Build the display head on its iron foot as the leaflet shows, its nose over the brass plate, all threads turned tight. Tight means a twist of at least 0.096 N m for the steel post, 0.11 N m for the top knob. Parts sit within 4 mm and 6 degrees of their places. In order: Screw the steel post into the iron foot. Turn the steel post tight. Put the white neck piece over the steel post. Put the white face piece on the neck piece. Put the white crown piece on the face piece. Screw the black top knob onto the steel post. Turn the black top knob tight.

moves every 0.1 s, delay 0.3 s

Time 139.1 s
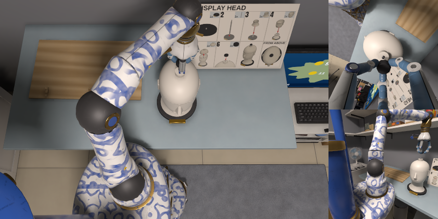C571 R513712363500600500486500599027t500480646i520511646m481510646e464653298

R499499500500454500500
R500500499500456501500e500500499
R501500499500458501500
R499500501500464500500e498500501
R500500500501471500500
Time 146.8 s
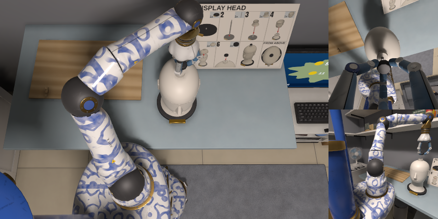C571 R514715362500600500573500431027t500480646i520511645m481511646e452660310

R500500500500454500500
R499499500500454500500
R499499500500454501500
R500500500500455501500e513495490
R500500500500455501500
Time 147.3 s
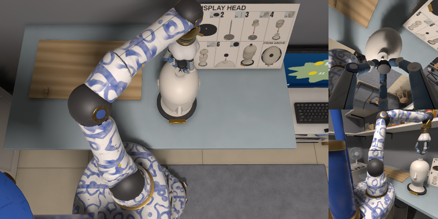C571 R514714362500600500598500518027t500480646i520511645m481511646e460655302

R500499500500454500500e505498496
R500499500500454500500e501499499
R500500500500455501500e498501502
R500500500500455501500
R500500501500454501500e500500500
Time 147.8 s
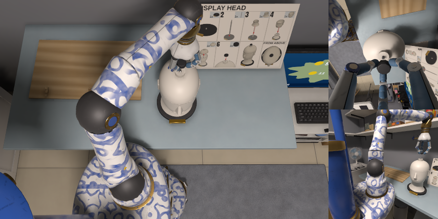C571 R514713363500600500551500586027t500480646i520511645m481511646e464653298

R500499500500454501500
R500500500500454501500e499500500
R500500500500454500500t500514494i485490492
R499500500500454500500e499500500
R500499500500455501500e498501501
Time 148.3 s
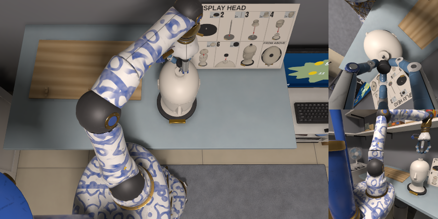C571 R514712363500600500478500598027t500480646i520511645m481511646e464653299

R500499500500456501500e499501500
R500500500500458501500e500500499
R500500500501464500500e499500500
R500500500501471500500
R500500500500479500500
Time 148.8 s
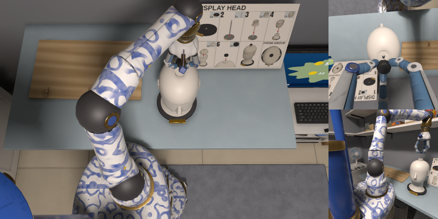C571 R514711363500600500409500542027t500480646i520511645m481511646e464653299

R500500500500487500500
R500501500500493500500
Re498501502
hold
hold
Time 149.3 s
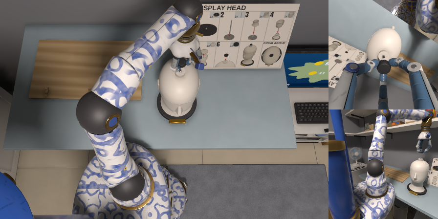C571 R513711363500600500400500501027t500480646i520511645m481511646e464653298

R501511499
R501520499
R501521500
R500516500
R500512499
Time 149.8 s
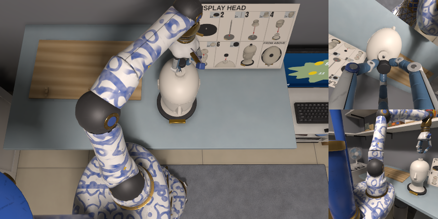C571 R514712363500600500400500500027t500480646i520511645m481511646e463653299

R500510499
hold
hold
hold
R500503500
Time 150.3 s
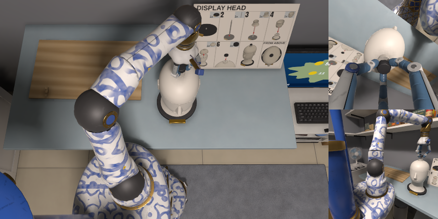C571 R514721362500600500400500500027t500480646i520511645m481511646e462654300

R500505500500503500500
R500505500500515500500
R500504500500529500500
R500504500499542500500
R500504501499550499500i483492492m513490494e488507512
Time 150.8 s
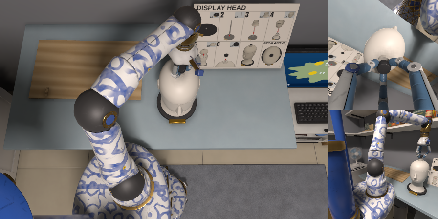C571 R514721362500600500400500504027t500480646i521511645m482511645e462654300

R500503501500553499500e486508513
R501502500500553499500
R500500500500552500500
R500501500500552500500
R500501500500552500500
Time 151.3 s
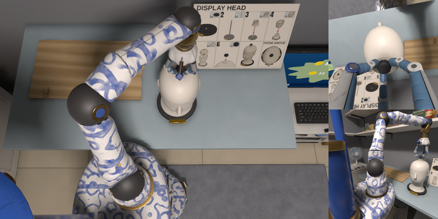C571 R514722363500600500436500577027t500481646i521511645m481511646e455658307

R500501500500552499500
R500501501500552500500
R500501501500552500500
R501501501500552500500e490520521
R500501501500552500500
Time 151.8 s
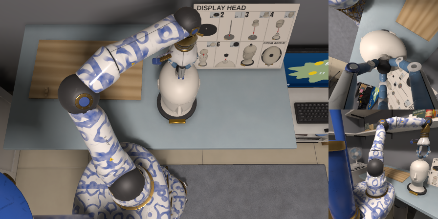C571 R514722362500600500517500598027t500480646i521511645m481510646e448664314

R501501501500553500500
R501501501500553500500m516492492e497514513
R501501501500552500500e499507507
R501502501500552500500e500502502
R501502501500552499500e501500500
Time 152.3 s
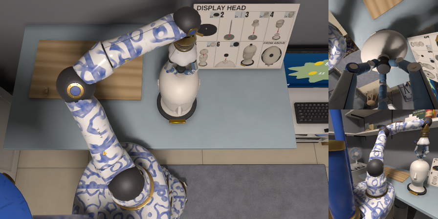C571 R514722362500600500595500532027t500480646i520511645m481510646e443676326

R501502501500552499500e501501500
R502501501500552500500e501500500
R502501501500552500500i486490493e502498499
R502502501500552499500e501497498
R502502501500552499500e500498499
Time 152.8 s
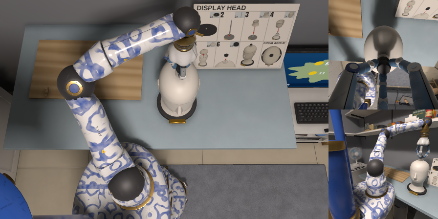C571 R513722362500600500580500440027t500480646i520511645m481510646e443677327

R502501501500552500500e501499500
R502501500500552500500e501500500
R502501500500546499500e500502501
R501501500500537499500
R501499500500522500500
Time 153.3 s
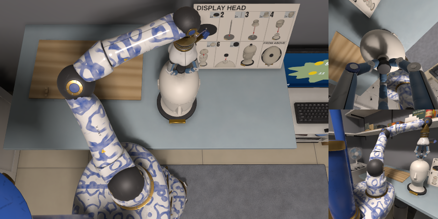C571 R513722363499600500496500400027t500481646i520511646m481511646e443677327

R501496500500508500500
Ri484489492
hold
R500501500
hold
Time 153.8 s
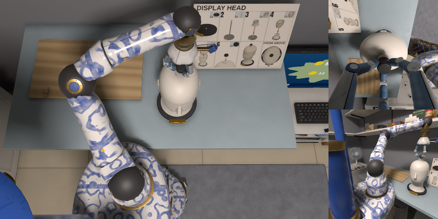C571 R514721363500600500452500412027t500481646i521511646m481511646e443678328

hold
R500500499e502495497
R500499500e503492494
R500499500
hold
hold
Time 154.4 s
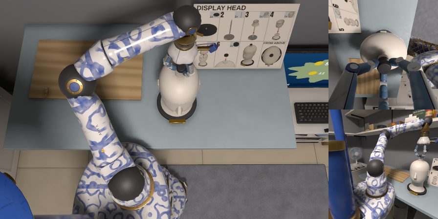C571 R514720363500600500453500412027t500481646i521511646m481511646e443678328

R500494500500498500500t501513494i483491491m515490492
R501487499500495500500
R501490499500487500500
R500497500500479500500
R499500501500471500500
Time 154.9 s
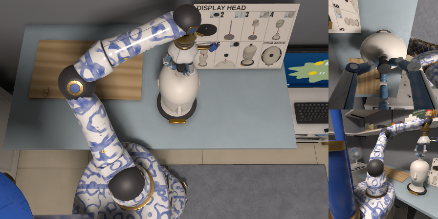C571 R514718363500600500455500411027t500481646i520511646m481511646e444675326

R500500500500464500500
R501500499500458501500
R500500499500456501500
R500500500500455500500
R500500500500454500500
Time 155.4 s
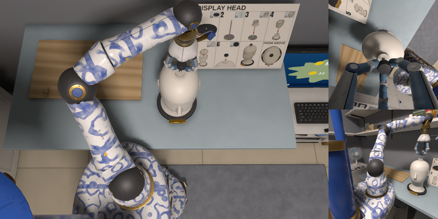C571 R514716363500600500503500400027t500481646i520512646m481511646e447668319

R500499500500454500500
R500499500500454500500
R499500500500454500500t501513494i485489492m516492492
R500500500500454501500
R500500500501454501500
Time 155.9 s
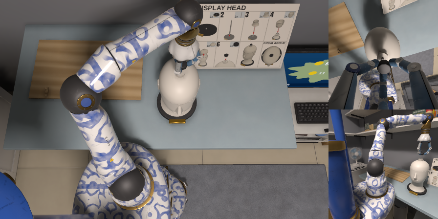C571 R514715363500600500572500430027t500481646i520512646m481511646e451662312

R500499500501454501500
R500499500500455500500
R500500500500455500500t501513494i483491492m515490492
R500500500500454501500
R500500500500454501500
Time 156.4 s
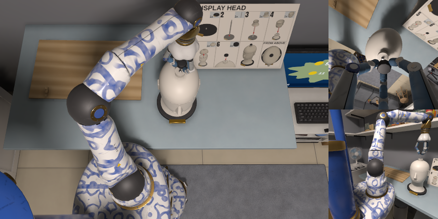C571 R514714363500600500600500509027t500481646i521511646m482511646e458656304

R500499500500454501500
R500500500500454500500
R500500500500454500500e501499499
R499500500500454501500e498500502
R499499501500454501500e498501502
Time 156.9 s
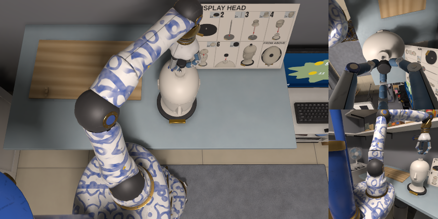C571 R514713363500600500552500585027t500481646i520511646m481511646e464653298

R501499500500455501500
R500500500500455500500e501500499
R500500500500454500500e498500500
R499500500500453501500
R500499500500454501500e500500500
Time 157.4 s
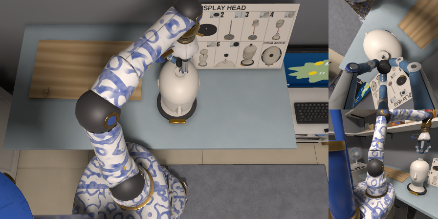C571 R514712363500600500471500596027t500481646i520511646m481511646e464653299

R500499500500456501500
R499500500500458500500e497501501
R500500500500464500500
R500500500500471500500
R501500500500479500500e500499499
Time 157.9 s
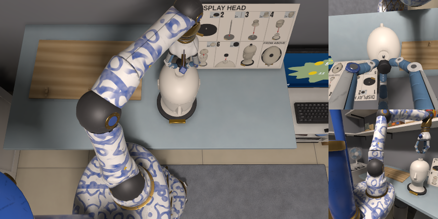C571 R513712363500600500413500549027t500481646i520511646m481511646e464653299

R500500500501486500500e496501503
R499501500500493500500
hold
hold
hold
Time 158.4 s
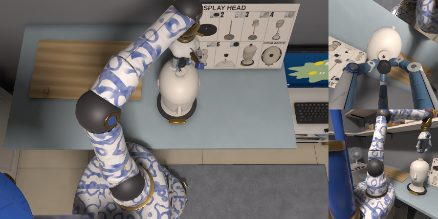C571 R513711363500600500400500500027t500481646i520511646m481511646e463653299

R500511500
R501521500
R501521500
R501516499
R501512499
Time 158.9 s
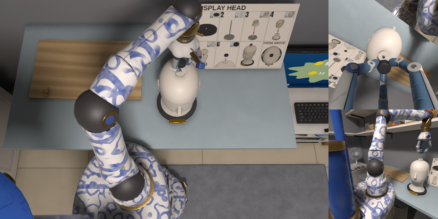C571 R514714363501600500400501500027t500481646i520511646m481511646e462654300

R500510500
R500506500
hold
hold
hold
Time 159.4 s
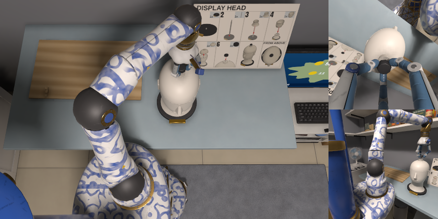C571 R514721363501600500400501500027t500481646i520511646m482511646e462654301

R500504500
R500505500
R500505500t501513494m515492493
hold
hold
R500504500
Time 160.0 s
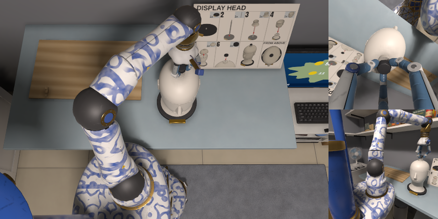C571 R514721363501600500400501500027t500481646i520511645m482511645e462654301

R499503500
R499503501
R499503501
R499501501
hold
R500501501
